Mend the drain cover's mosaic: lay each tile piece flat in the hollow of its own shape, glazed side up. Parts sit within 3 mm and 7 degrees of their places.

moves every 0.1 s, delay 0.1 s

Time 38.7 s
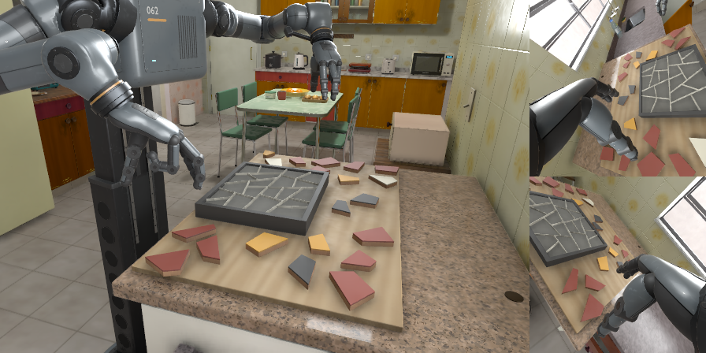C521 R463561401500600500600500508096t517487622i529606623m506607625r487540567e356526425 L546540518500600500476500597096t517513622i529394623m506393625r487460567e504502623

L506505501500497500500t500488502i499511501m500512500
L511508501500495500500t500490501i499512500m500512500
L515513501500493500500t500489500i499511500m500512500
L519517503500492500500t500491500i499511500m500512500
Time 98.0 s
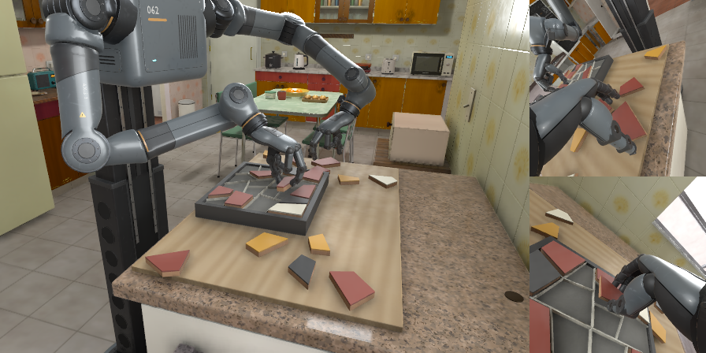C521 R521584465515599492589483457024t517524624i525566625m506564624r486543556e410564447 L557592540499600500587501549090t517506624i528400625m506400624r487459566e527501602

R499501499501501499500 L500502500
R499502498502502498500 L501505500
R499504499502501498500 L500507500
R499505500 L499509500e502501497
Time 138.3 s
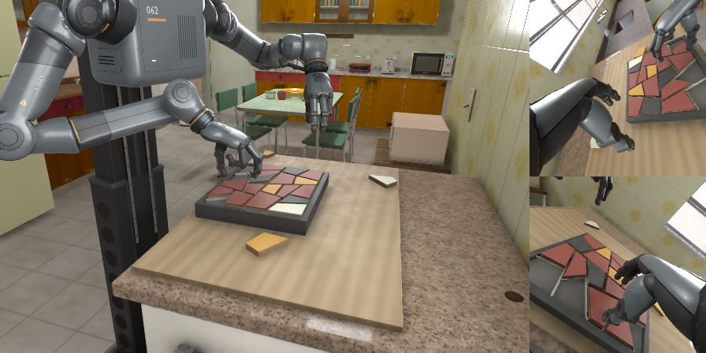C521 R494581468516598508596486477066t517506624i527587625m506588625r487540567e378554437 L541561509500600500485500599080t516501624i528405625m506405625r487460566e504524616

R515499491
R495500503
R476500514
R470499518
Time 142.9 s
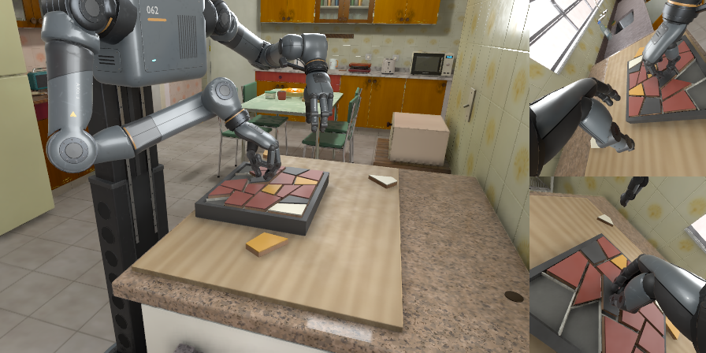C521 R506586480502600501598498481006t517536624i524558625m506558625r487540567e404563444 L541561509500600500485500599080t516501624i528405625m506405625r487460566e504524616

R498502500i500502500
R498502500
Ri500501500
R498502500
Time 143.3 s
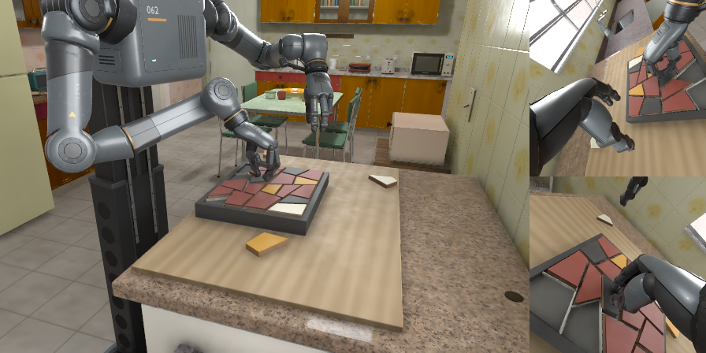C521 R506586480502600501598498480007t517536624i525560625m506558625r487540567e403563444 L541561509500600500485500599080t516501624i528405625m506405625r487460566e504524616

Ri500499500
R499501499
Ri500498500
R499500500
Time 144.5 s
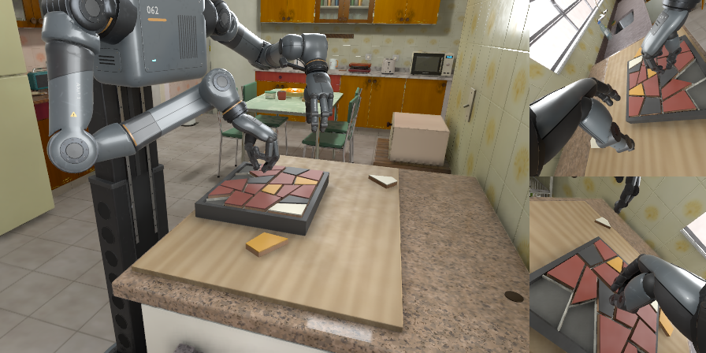C521 R505578479502600501598499480006t517536624i524558625m506558625r487540567e406563444 L541561509500600500485500599080t516501624i528405625m506405625r487460566e504524616

R500478482
R500483482
R500490486
R501496491500501500500
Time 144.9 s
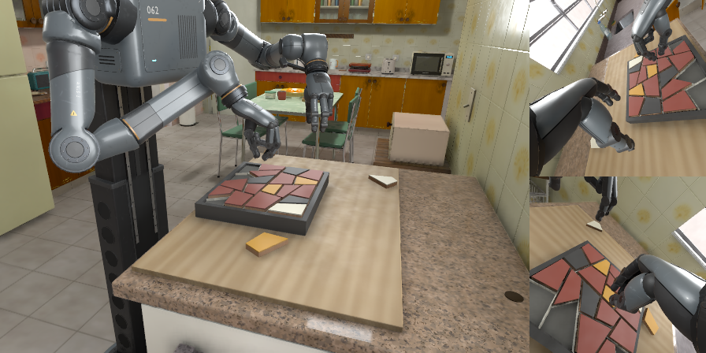C521 R505570472501600501598499480006t517536624i524558625m506558625r487540567e407562442 L541561509500600500485500599080t516501624i528405625m506405625r487460566e504524616

hold
hold
hold
R500501500
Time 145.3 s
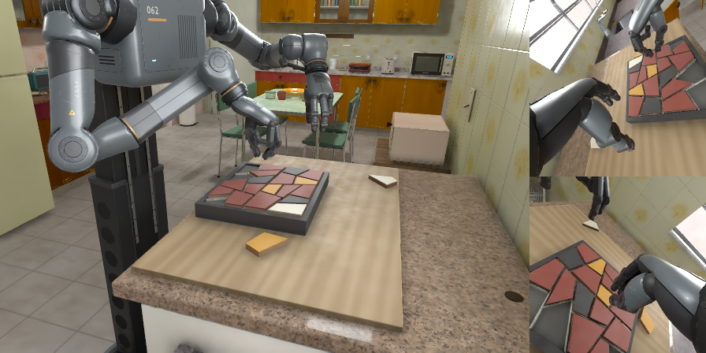C521 R505569470501600501598499479006t517536624i524558625m506558625r487540567e407562441 L541561509500600500485500599080t516501624i528405625m506405625r487460566e504524616

Re496493497 L500501500e499497500
R499501499e493488497 Le497493500
Re491484499 Le497490500
Re491484501 L499500500e496489499
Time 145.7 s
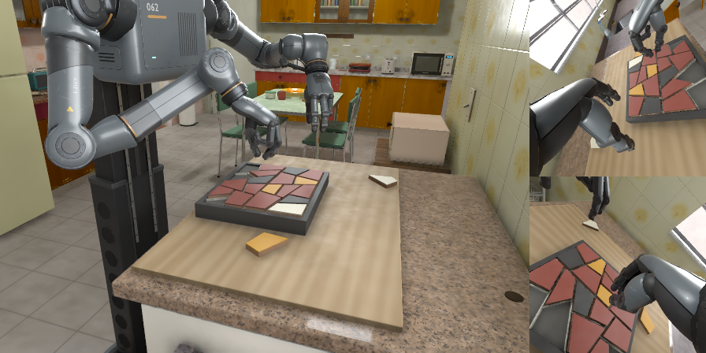C521 R505569470501600501598499479006t517536624i524558625m506558625r487540567e406559440 L541561509500600500485500599080t516501624i528405625m506405625r487460566e504522616

Re492484501 Le496490499
R500500500e494486500 L500500500e497491499
R500499500e496490500 L500499500e498494500
hold
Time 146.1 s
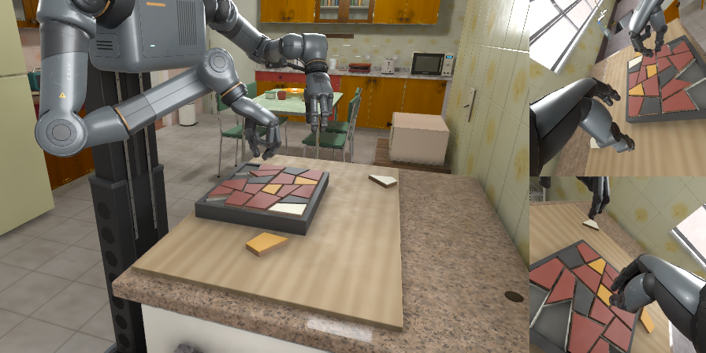C521 R505569470501600501598499479006t517536624i524558625m506558625r487540567e403552440 L541561510500600500485500599080t516501624i528405625m506405625r487460566e502518615

L500500500
hold
hold
hold
B500500507
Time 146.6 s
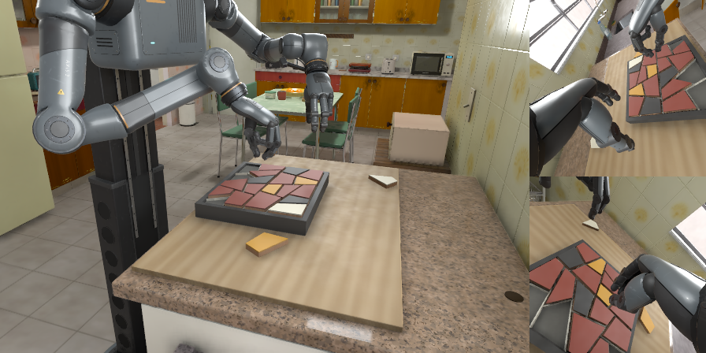C521 R505569470501600501598499479006t517536624i524558625m506558625r487540567e402551441 L541561509500600500485500599080t516501624i528405625m506405625r487460566e502517615

B500500520
R500500501 B500500537
L500500502 B500500551
R501500503500499500500 B500500562
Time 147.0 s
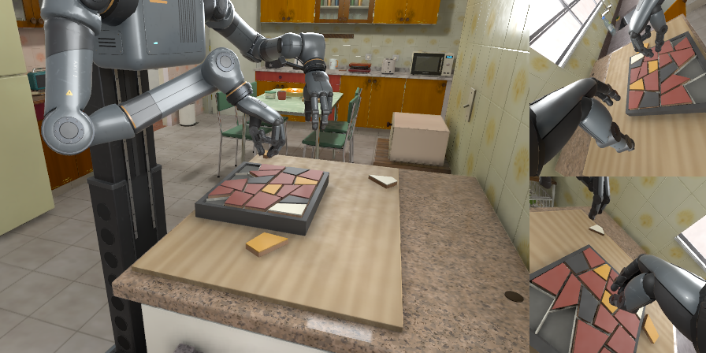C521 R509569476501600501599499487006t517536624i524558625m506558625r487540567e407551440 L542561518500600500478499598080t516501624i528405625m506405625r487460566e497517619

L500500502 B500500569
B500500571
B500500571
B500500567
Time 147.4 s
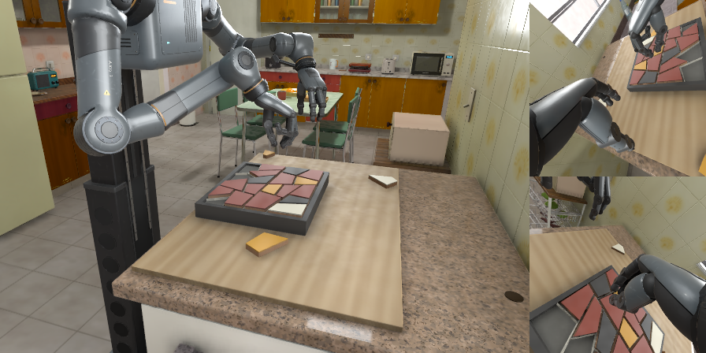C521 R517569496501600501600499508006t517536624i524558625m506558625r487540567e424551439 L540561544500600500458500591080t516501624i528405625m506405625r487460566e476517633

B500500561
B501500550
B501500537
R500500499 B500500521
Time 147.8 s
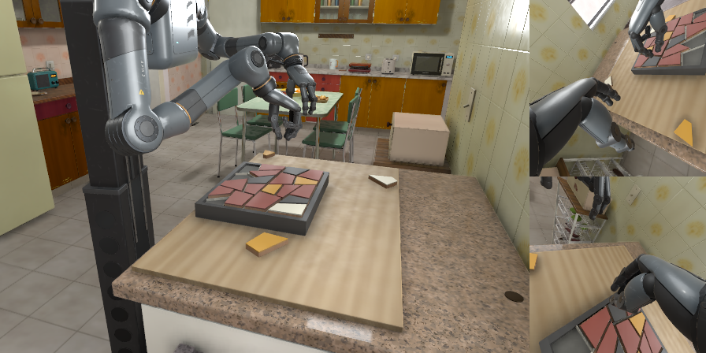C521 R520569513501600501597499525006t517536624i524558625m506558625r487540567e440551441 L535561564500600500443500582080t516501624i528405625m506405625r487460566e455517641

R500500498
R499500497 L500499497
hold
hold
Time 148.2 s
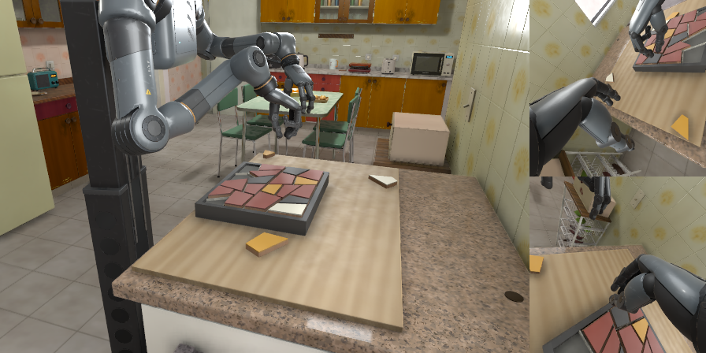C521 R520569514501600502596499528006t517536624i524558625m506558625r487540567e442551441 L534561566500600500441500581080t516501624i528405625m506405625r487460566e451517642

hold
hold
hold
hold
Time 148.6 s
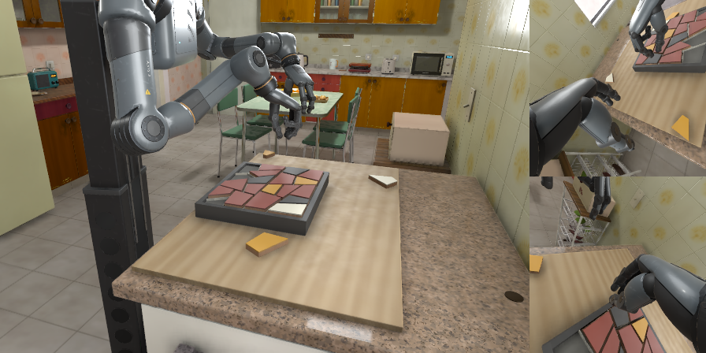C521 R521569515501600501596499527006t517536624i524558625m506558625r487540567e442551441 L534561566500600500441500581080t516501624i528405625m506405625r487460566e451517642

R505500498t500499500i500501500m500501500 L498500499500499500500t500499500i500499499m500501500
R513500498t500493500i501507500m500507500 L496500498500497500500t500493500i500504499m500507500
R525500497500501500500t500488500i501512500m500512500 L492501498500495500500t500488500i499510500m500512500
R536499495t500484500i502516500m500516500 L488502497500493500500t500488500i499512500m500512500
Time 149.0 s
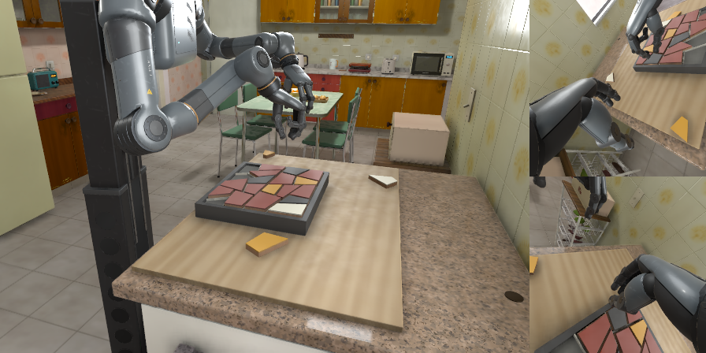C521 R524569514501600502596499527014t517532624i525562625m506562625r487540567e444551441 L533561566500600500439500579073t516497624i528408624m506409625r487460566e450517642

R546500493500501500500t500482500i502517500m500517500 L485507496499491500500t500489500i499513500m500512500
R553501491t500482500i502517500m500517500 L483514495499490500500t500497500i499510500m500505500
R557505490500501499500 L482521494500489500500t500497500i500505500m500505500
R559510490500502499500 L481527494500488500500t500498500i500502500
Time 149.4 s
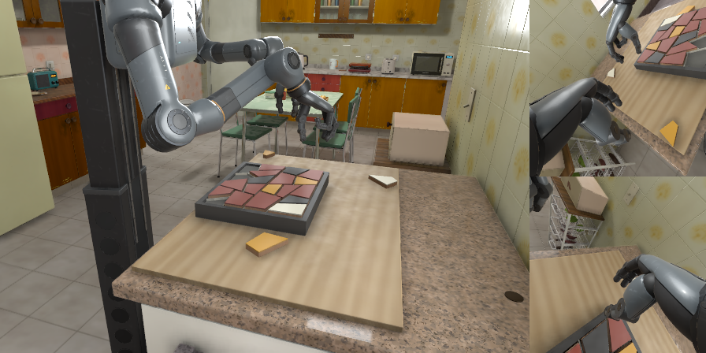C521 R545570511500600501597499526056t517511624i527583625m506583625r487540567e456550444 L526566564500600499428500570048t516487624i526422625m506421625r487460566e442520641

R558518490500502499500 L481529495499488499500t500497500m500502500
R559524490500502499500 L481531495500488499500t500499500i500502500m500501500
R557527491e533485511 L481531495500488500500t501494499i500504499m500503499r500500499
R557528490501501498500e533482514 L482531495500489500500t500498500i500501500m500501500r500501500
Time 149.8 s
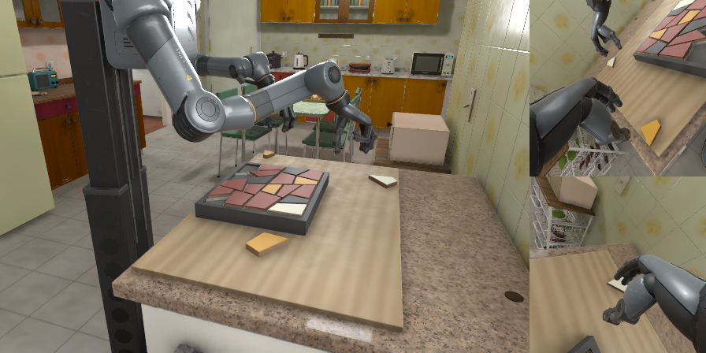C521 R571578507500600501597500524063t517507624i527586625m506586625r487540567e471545449 L517579562500600499417501555044t517484624i526424625m506424625r487460566e429528634

R550527491501502498500e529483517 L485529496500491500500i500499500m500499500r500500501
R540525492 L487525497500492499500r500500501
R527518495 L490518498500494499500
R517511497 L494510499500497500500
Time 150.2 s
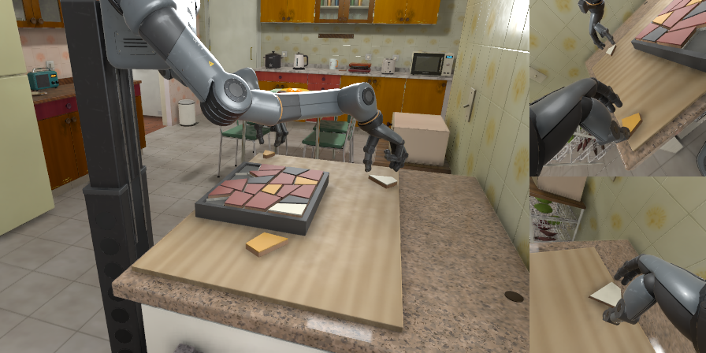C521 R591590504501600502597499522063t517507624i527586625m506586625r487540567e485537456 L511591560501600498410501544042t517482624i526424624m506424624r487460567e417534625

R507506498 L497504500
L499501500
hold
R500500499
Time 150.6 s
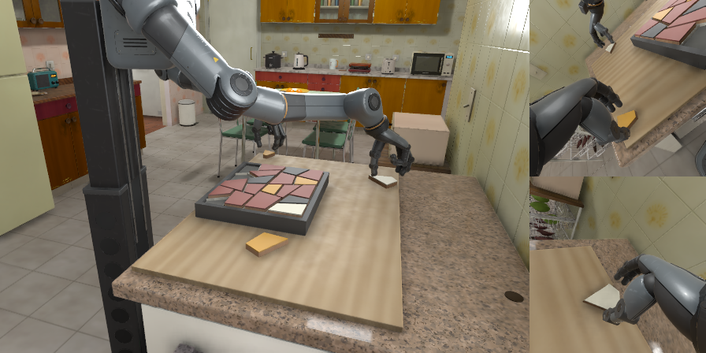C521 R594592503501600502597498522063t517507624i527586625m506586625r487540567e488535459 L510593560501600498409501542042t517483624i526424624m506424624r487460567e415535623

hold
R500500500
R500501500
R500503500500501500500 L500500500
R500506500
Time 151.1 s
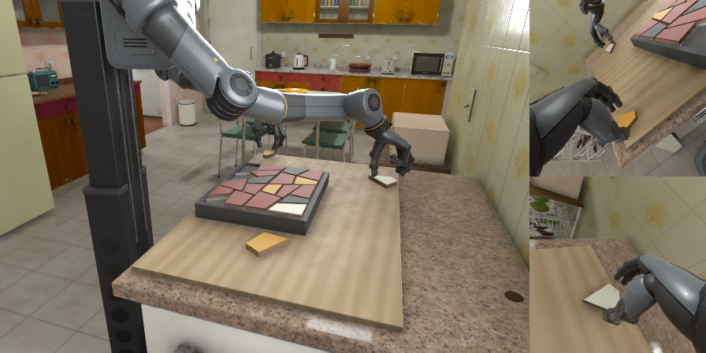C521 R594592503502600502597498522063t517507624i527586625m506586625r487540567e488535459 L510593559501600498409501542042t517483624i526424624m506424624r487460567e415535623

R500509500
R500509500e503497499
R500508500e504496496
R500506498e503498497
